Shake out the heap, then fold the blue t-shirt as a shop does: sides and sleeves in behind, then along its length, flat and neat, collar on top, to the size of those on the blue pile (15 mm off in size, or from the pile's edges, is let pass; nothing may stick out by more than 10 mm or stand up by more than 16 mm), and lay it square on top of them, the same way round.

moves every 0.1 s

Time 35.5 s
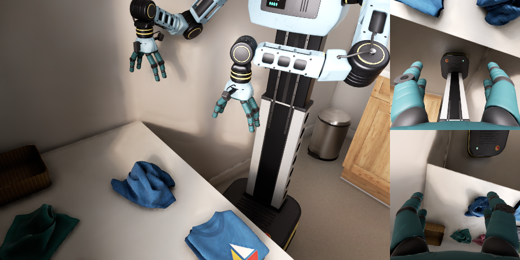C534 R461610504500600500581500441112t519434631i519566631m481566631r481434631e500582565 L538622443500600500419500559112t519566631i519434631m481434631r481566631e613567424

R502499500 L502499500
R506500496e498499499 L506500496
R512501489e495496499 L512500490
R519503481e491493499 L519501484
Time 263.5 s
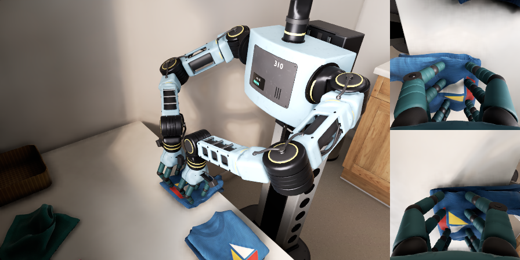C534 R489683438503600497576500565036t519474632i519526631m481526631r481474631e486615515 L507684421497600503424500435035t519526631i519474631m481474631r481526631e556604364

R498502499500504500500t499500500 L495501495500504500500
R498502499500504500500 L496502496500504500500m500499500
R498501499 L497502497
R498501499500503501500t500499499 L497502497500503500500r500501500
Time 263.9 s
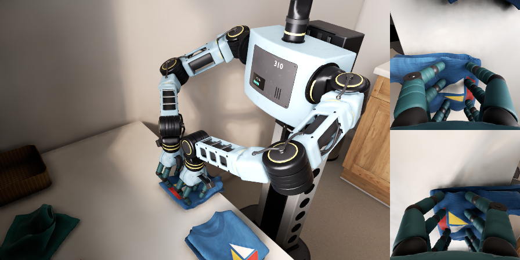C534 R488683438503600497578500562036t518474632i519526631m481526631r481474631e486615515 L505684419497600503422500438035t519526631i519474631m481474631r481526631e556603365

Rr500499501
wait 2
Rr500499500 Lt499502500i500500499
Lr500502499
hold
Rt500500501 Lt500502500
R501502500 Lr500501500
hold
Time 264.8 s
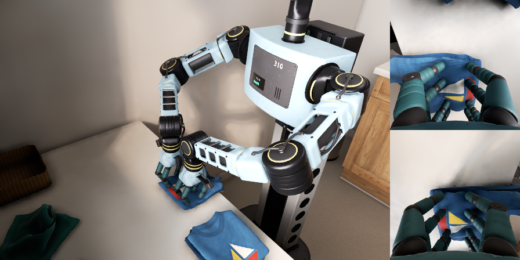C534 R488683438502600497579500561036t519474631i519526631m481526631r481474631e486615515 L505684419497600503421500439036t518526631i519474630m481474631r481527630e556603365

Li500500501r500501501
Ri500501500 Lt501499500i500502500m500503499r500498500
Lt500495499i500508499m500509498r500493499
Lt500493499i500510498m500511498r500490498
L502502501i500507499m500507499r500493499
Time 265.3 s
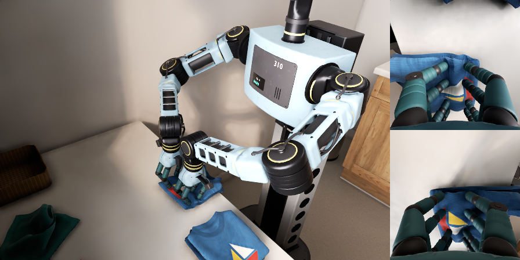C534 R488683438502600497579500561036t519474631i519526631m481526631r481474631e486616515 L505684419497600503421500439027t518522630i519479630m481480630r481522630e556603365

R502501501 Lr500497500
R502502502 L504502502i500501500m500501500
R503502502i500500501 L504502502t500500501i500499501m500500501r500500501
R503502502t500500499 L504502502i500498501m500499501r500501501
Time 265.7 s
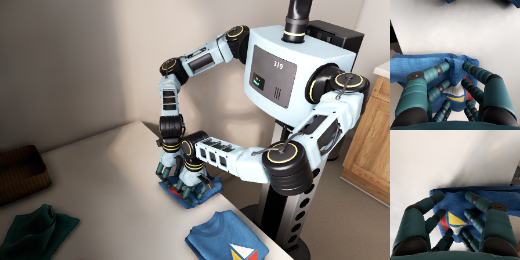C534 R488684438502600497579500561035t519474631i519525631m481525631r481474631e486616515 L505684419497600503421499439022t518520630i519482630m481483629r481520630e556603365

R503501502m500500501 L504502503
R503502502 L504502503
R503502502m500501501 Lm500499501
Ri500503500r500500499 Lm500498501
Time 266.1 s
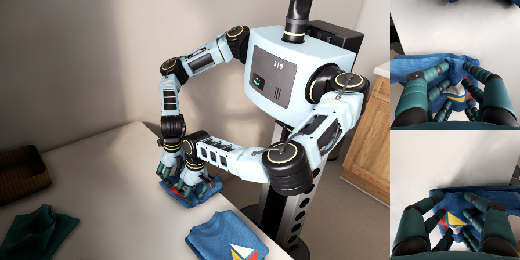C534 R489683438502600497579500561034t519474631i519524631m481524631r481473631e487616516 L506684420497600503421499439023t518521631i519482630m481482630r481521631e556604365

Rm500502500 L503502501i500498501
Rm500503500
Ri500504501r500501500
Rt500500501m500503501
Rm500503501
R501497501m500503501 L502497500
R502491501i500504501m500503501 L502492500
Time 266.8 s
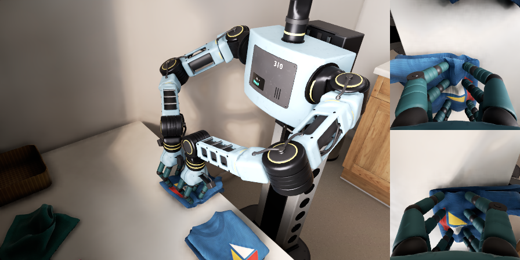C534 R489683439502600497579500561036t519474631i519526631m481525631r481474631e486616516 L506684420497600503421499439024t518521631i519481631m481482631r481521631e556603364

R502485501499500501500 L502485501499500501500
R502480502498499503500t500497500i500506500m500506500r500497501 L502480501497501503500
R503476502497499505500t500496500i500503500m500505500r500496501 L502475501495501504500t500502500i500498500m500498500r500502500
R503473503497499506500i500501499m500502499 L503473501495501503500t500506500i500494500m500493500r500506500
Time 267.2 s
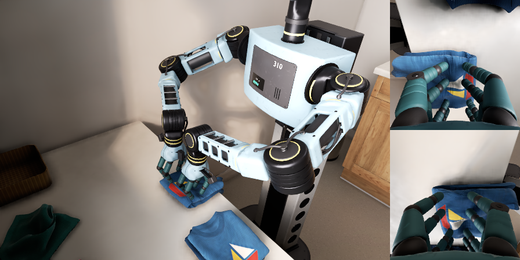C534 R489678439499600495579504562043t519472631i519531632m481530632r481472631e485614518 L507678420494600501420496440025t518521631i519480631m481480631r481521631e556601363

R504473503498499505500r500498500 L503473501496501503500t500509500i500491500m500490500r500508500
R504473504498499505500 L504473500496501503500i500492500m500491500r500507500
R504474504498499504500 L504474500496501503500t500504500
R505475505498499504500 L505474501496501503500
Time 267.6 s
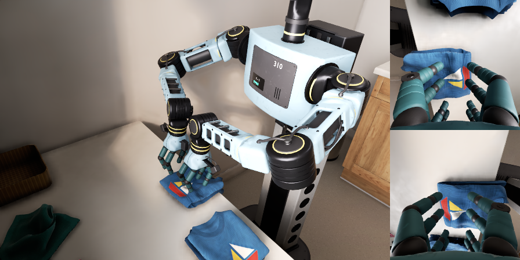C534 R490668440493599492578510562044t519470631i519530631m481530631r481470631e484610520 L507669420491599496420490441042t518529631i519471631m481471631r481529631e556596362

R506477506498499504500 L505476501496502503500
R506479506498500504500 L505478501496501503500
R506482505499500504500 L505482500497501502500
R506485505499500503500 L505485501497501502500
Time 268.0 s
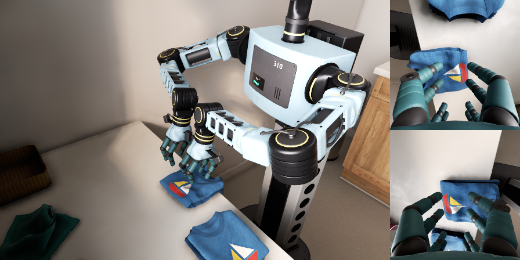C534 R492661442489599489577516562044t519470631i519530631m481530631r481470631e483608523 L509661420487599492420485442043t518530631i519470631m481470631r481529631e556592361

R504490503 L504490500
hold
R501498501
hold
hold
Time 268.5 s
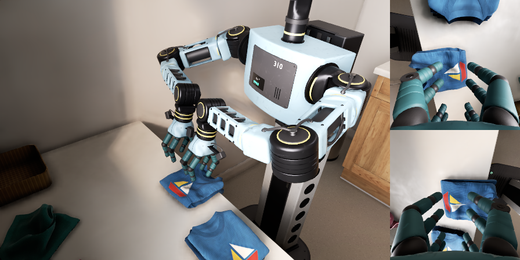C534 R492659443487599489576517562044t519470631i519530631m481530631r481470631e483607523 L509659420486598490419483443043t518530631i519470631m481470631r481530631e556591361

R501498500498500503500t500491500i500509500m500509500r500491500 L501498500499500502500t500510500i500490500m500491500r500510500
R501497499496500505500t500479500i500521500m500521500r500479500 L500496500497501505500t500522500i500478500m500479500r500522500
R501495498495500507500t500479499i500521500m500521500r500478499 L500494500496502507500t500521500i500478500m500479500r500522500
R501494498494500508500t500486499m500515500r500485499 L499494499495502509500
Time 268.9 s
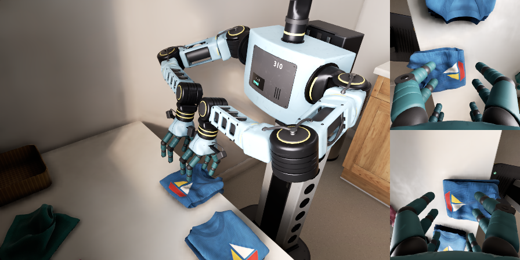C534 R492658442483597486576522562077t519452632i519546631m481546631r481454632e483607524 L509658420482598488420478445078t518548631i519454632m481454631r481546631e556590361

R500493497493500509500 L498493499495503510500
R500492497492500510500r500497500 L498492498494503511500e499491500
R500492496491500511500 L498491498493503512500i500499500
R501491496491500511500 L498491498493503513500m500499500
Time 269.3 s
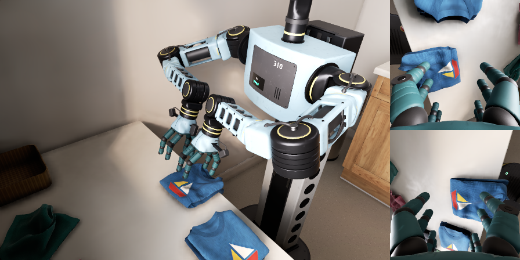C534 R492655441472593477572536559089t519447631i519552631m481553631r481447631e483607526 L508655419470594482421465449089t518553631i519447631m481448631r481553631e556588361

R501491496491500512500 L498491499493504514500
R500491496490500512500 L498491498493504514500
R500491496490500513500 L498491498492504514500
R500491497490500513500 L497491498492504514500
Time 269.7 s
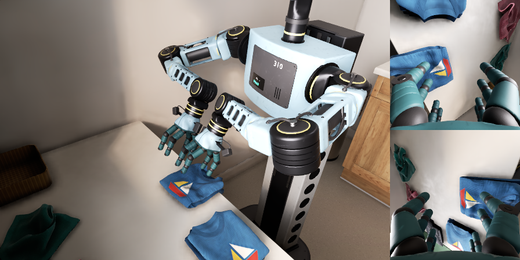C534 R491653439461587468567550555090t519447631i519552631m481553631r481447631e484607528 L507653418456587477426450455090t518553631i519447631m481447631r481553631e555586361

R500491496490500513500 L497491498492504514500
R500491496490500512500 L497491498492504514500
R500491496490500512500e500500503 L498491498493503514500
R501492496490500512500e496491498 L498491498493503513500
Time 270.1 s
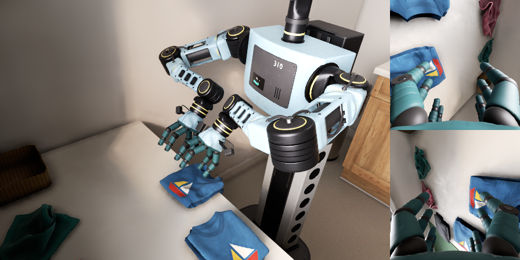C534 R491649438448574458558567547090t519447631i519552631m481553631r481447631e484608529 L505649417440575471434433465090t518553631i519447631m481447631r481553631e554585362

R502492495491500512500e487466485 L498492498493503513500
R502492494491500511500e481437471 L498492498493503512500
R502492494492500509500e483419458 L498493498493503511500
R499493498493500509500e492414453 L498494497494503510500
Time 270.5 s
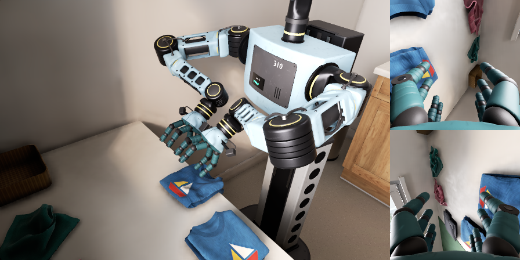C534 R491646436440563451549578540090t519447631i519552631m481553631r481447631e479592521 L504646417430564468442423472090t518553631i519447631m481447631r481553631e553585364

R498495500495500508500e502426453 L499494498495503509500e496493505
R496495501496501507500e509439457 L500495499496502508500e495491506
Re509461470 L500496500e495492505
R499498501499501502500 L500498500499500503500
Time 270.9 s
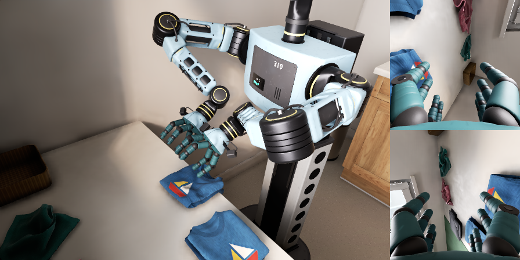C534 R490644435434553446541585533090t519447631i519552631m481553631r481447631e481571507 L503644416423554467450416479090t518553631i519447631m481447631r481553631e551583365

R500499501
hold
hold
hold
B497499501
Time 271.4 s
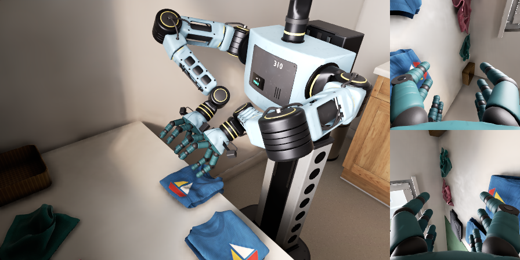C534 R490644435434553446541585533090t519447631i519552631m481553631r481447631e481569505 L503644416422553467451415479090t518553631i519447631m481447631r481553631e551582366

B488495503
B475490506
B462485509
B451481511
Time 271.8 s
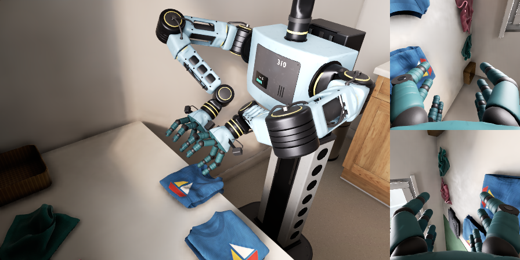C534 R494645438435553446541585534090t519447631i519552631m481553631r481447631e487569511 L507645419423554466451416478090t518553631i519447631m481447631r481553631e559582372

L503498504 B444478513
B441476514
B442476514
B445478513
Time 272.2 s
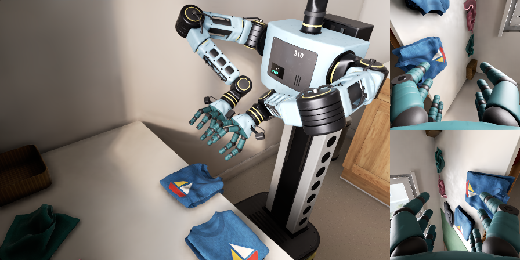C534 R515644457437552443539585535090t519447631i519552631m481553631r481447631e502569526 L529644439424553463453415476090t518553631i519447631m481447631r481553631e579582391

B452481511
B462484509
B474489506
B488495503
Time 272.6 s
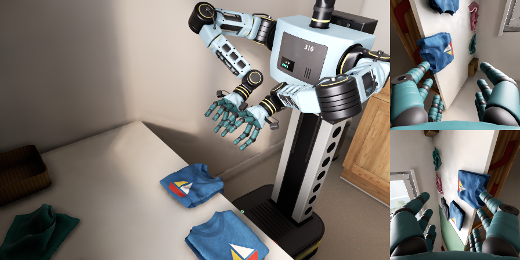C534 R527644469438552441538585536090t519447631i519552631m481553631r481447631e512569538 L541644451425553460453415475090t518553631i519447631m481447631r481553631e593582404

hold
hold
hold
hold
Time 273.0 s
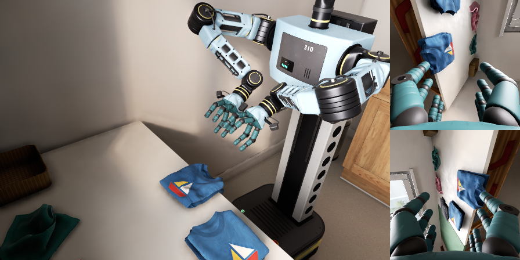C534 R526645468439553441538585537090t519447631i519552631m481553631r481447631e513569538 L541645450425554461453416474090t518553631i519447631m481447631r481553631e593582405

hold
hold
hold
hold
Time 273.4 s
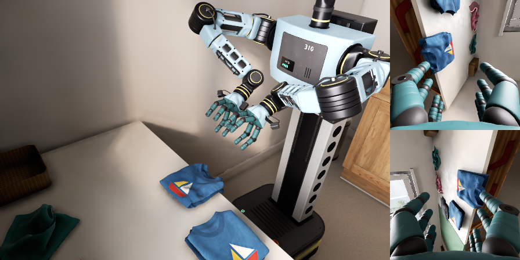C534 R527644469439553441538585537090t519447631i519552631m481553631r481447631e513569538 L541644451425553460453415475090t518553631i519447631m481447631r481553631e593582405

L501501500
R501504501e500504500 L501504501e500504500
R502510501e500511500 L502510501e500510500
R501518501e500519500 L501517501e501518499
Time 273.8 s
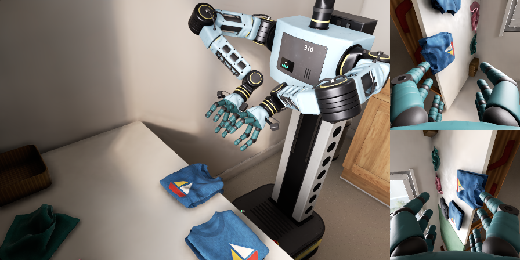C534 R527646469439553441538585537090t519447631i519552631m481553631r481447631e513570538 L541646451425553460453415475090t518553631i519447631m481447631r481553631e593584405

R501524500e500525500 L501524500e500524500
R501530500e500530499 L500530500e500529500
R501533500e500530497 L501533500e500531500
R501531501e500529498 L501530501e500530500
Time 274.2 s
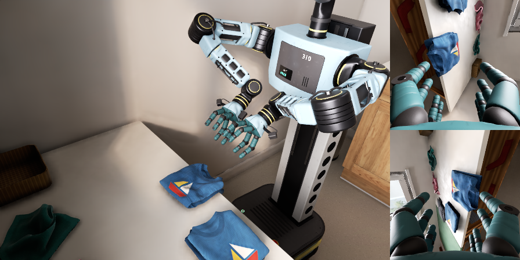C534 R527655469438553441538585537090t519447631i519552631m481553631r481447631e513580537 L541655451425553460453415475090t518553631i519447631m481447631r481553631e593593405

R501528501e500527500 L501528501e500528500
R501526501e500528502 L501526501e500527500
R501528500e500528500 L501528500e501528499
R501528500e500528500 L501528500e501529499
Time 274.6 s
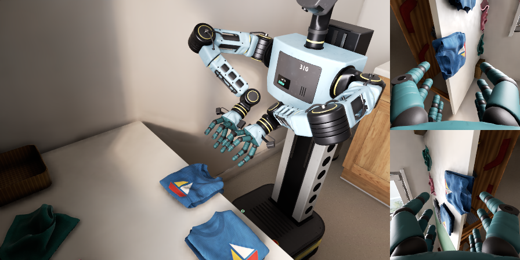C534 R527665469438553441538585537090t519447631i519552631m481553631r481447631e513589537 L541665451425553460453415475090t518553631i519447631m481447631r481553631e593602405

R501528500e500528500 L501528500e501529499
R501527500e500528500 L501528500e500528500
R501526501e500527500 L501527501e500527500
R501525501e500527501 L501525501e500526500
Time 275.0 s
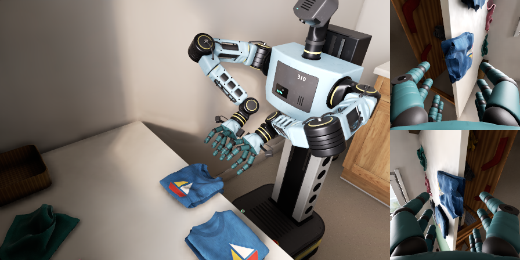C534 R527674469438553441538585537090t519447631i519552631m481553631r481447631e513599537 L541675451425553460453415475090t518553631i519447631m481447631r481553631e593612405

R501526501e500527501 L501526501e501526500
R501527500e500528500 L501527500e501528499
R501527500e500527500 L501527500e501527499
R501523500e500526503 L501523500e501525499
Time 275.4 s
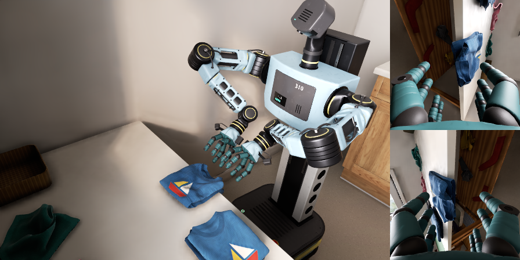C534 R527684469439553441538585537090t519447631i519552631m481553631r481447631e513608537 L542684451425553460453415475090t518553631i519447631m481447631r481553631e593621405

R501517500e500520504 L500516500e501519499
L500508501
hold
hold
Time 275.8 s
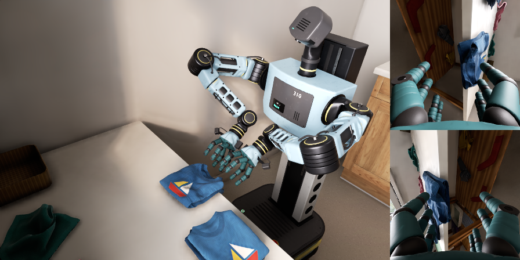C534 R527688469439553441538585537090t519447631i519552631m481553631r481447631e513613538 L541688451425553460453415475090t518553631i519447631m481447631r481553631e593626405

L501501500
hold
hold
hold
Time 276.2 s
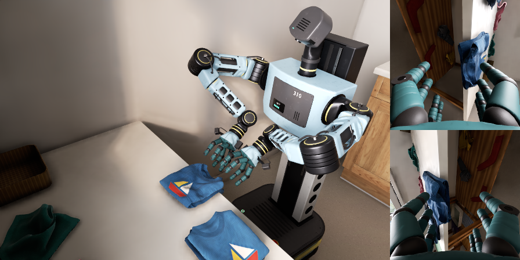C534 R527688469439553441538585537090t519447631i519552631m481553631r481447631e513613538 L541688451425553460453415475090t518553631i519447631m481447631r481553631e593626405

R497500497t500501500r500501500 L497500497i500501500r500499500
R492499492i500498500m500499500 L492500493499501500500t500499500m500501500r500498500
R487499487t500505501i500492501m500493501r500507501 L486502487r500499500
R483499483t500503500i500497500m500497500r500503500 L482502483
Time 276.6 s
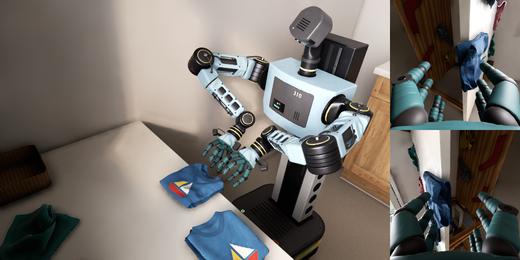C534 R525688467438553441538585537086t519448631i519550631m481551632r481449631e513613538 L539688449425553461453415476089t518552631i519447631m481448631r481552631e595625404

R481500480t500506501i500492501m500492501r500509501 L479502480
R479500478t500501500i500501500m500499500r500501500e501498497 L478502478
R478500478t500504500i500494500m500495500r500505500e502497495 L477501477
R479499479t500499499i500501499m500502499r500499499 L477500478i500501500
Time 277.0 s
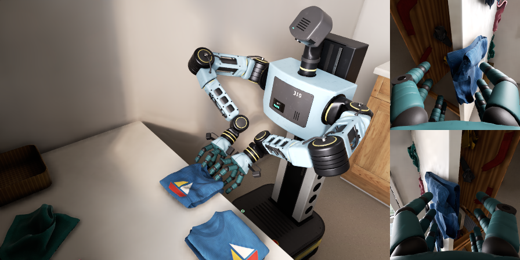C534 R517688458438553441538585537075t519454631i519545632m481546632r481455632e513612538 L530689441425553461453415476088t518552631i519447631m481448631r481552631e598624401

R481499481t500503500i500495500m500496500r500505500 L479499480
R484499484t500501500i500501500m500500499r500501500 L481498484t500499500m500501500r500498500e505495496
R488498489t500501500i500502500m500501500r500499500 L486498488i500501500r500499500e503496498
R492497493i500500499m500501500r500500499 L491497492e502496499
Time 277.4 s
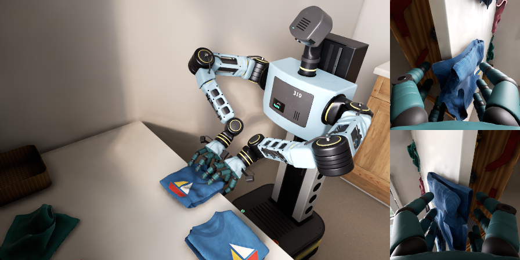C534 R511688453439553441538585537074t519454631i519545631m481546631r481455631e513612537 L524689435425553461453415476087t518551631i519448631m481448631r481551631e600622400

R496495496i500501500r500499500 L496496496t500495501i500507501m500507501r500493501e501496500
R498495499 L499494499t500496500i500505500m500505500r500496500
R501495501t500506500i500492500m500492500r500508500 L502494501t500492501i500511501m500511501r500488501
R503496503t500505500i500496500m500496500r500504500 L504494503t500497500i500503500m500503500r500497500
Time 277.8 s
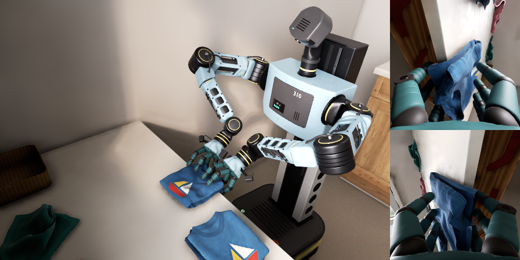C534 R510687452439553441538585537072t519456631i519544631m481544632r481457631e513611537 L523687434425553461453415476076t518546631i519454632m481454632r481545631e600621400

R504496503t500503500m500497500 L506495504t500495500i500507500m500507500r500492500
R504496503t500506499i500491499m500491499r500509499 L507495504t500489499i500516498m500517498r500483498
R504496503t500502500i500498500m500497500r500501500 L507495505t500499500i500502500m500502500r500497500
R504496503t500507499i500490499m500491499r500510499 L506494504t500490499i500513498m500513498r500486498
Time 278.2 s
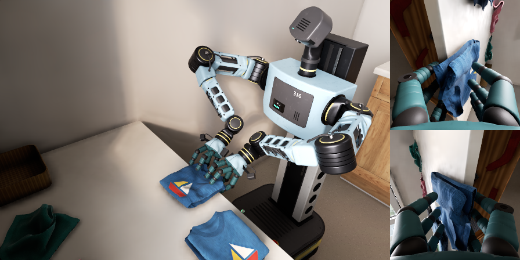C534 R512685453439553441538585537059t519462631i519537631m481537631r481463631e513611538 L526686436425553461453415476058t518539631i519464631m481465631r481534631e601620399

R503496503t500501500i500501500m500499500r500499500 L505494504t501500500i500497500m500496500r500505500
R503496502i500499500r500501500 L505494503i500501500m500501500r500499500
R502496502t500500501m500501500 L503495502t500501500i500497500m500496500r500505500
R501496501i500499500m500499500r500501500 L502495501i500501500m500501500r500499500
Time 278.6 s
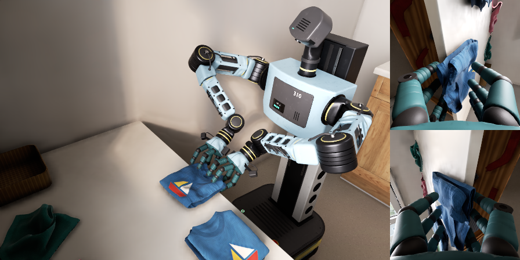C534 R512684454439553441538585537055t519464631i519535631m481536631r481465631e513610538 L527684436425553461453415476055t519537631i519466631m481465631r481534631e601620399

R500497500t500505499i500492499m500492499r500508499 L500497500t500495499i500507499m500507499r500493499
R498498499t500504500i500497500m500497500r500503500 L498498498t500496500i500502500m500503500r500498500
R497499498t500507499i500490499m500490499r500510499 L496499497t500493500i500510499m500510499r500490499
R497499498t500502501i500500501m500499501r500500501 L496499496t500497500i500500501m500500501r500500501
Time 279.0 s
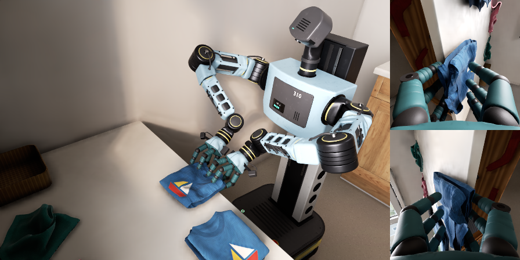C534 R511683453439553441538585537042t519470631i519528630m481529631r481472630e513610539 L526683436425553461453415476042t519531631i519472631m481472631r481527630e601619399

R497500498t500504500i500494500m500494500r500506500 L496500497t500496499i500506499m500506499r500494499
R498500498t500499500i500503500m500503500r500497500 L498500498t500501500i500497500m500497500r500504500
Rt500499500i500502500r500497500 L499500499r500503500
Ri500503500m500503500
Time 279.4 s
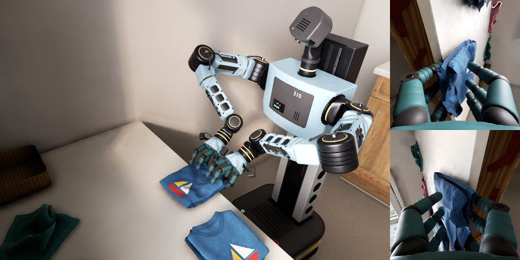C534 R511684453439553441538585537043t519470631i519529631m481530631r481470631e513610539 L525683435425553461453415476044t519530631i519471631m481471631r481529631e602619399

Ri500502500
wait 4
R501499501500501499500t500502500i500497500m500496500r500503500 Lt500498500i500503500m500503500r500497500
R501500501t500508499i500488498m500488498r500512498e501498497 L501500501501500501500t500492499i500512498m500512498r500488498
R502501502t500504500i500496500m500496500r500505500 L501501501t500495500i500504500m500504500r500496500
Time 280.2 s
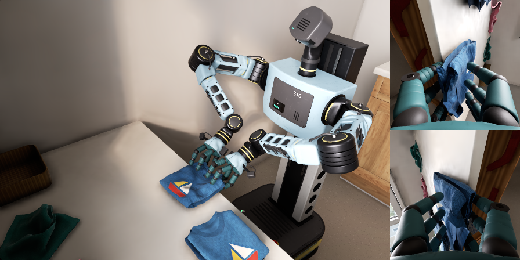C534 R511684453439553442539585536039t519472631i519527630m481526631r481473631e513610539 L525683435425553461453415476039t519528631i519473630m481473630r481526630e602619399

R502502502t500505499i500493499m500493499r500507499 L502502501t500495499i500507499m500506499r500494499
R502502502t500505499i500492499m500493499r500506499 L502503501500500500500t500495499i500508499m500506499r500494499
R502503502t500506499i500492499m500492499r500507499 L502503501i500508499m500507499r500493499
R502503502i500494499 L502503501t500496500i500507499
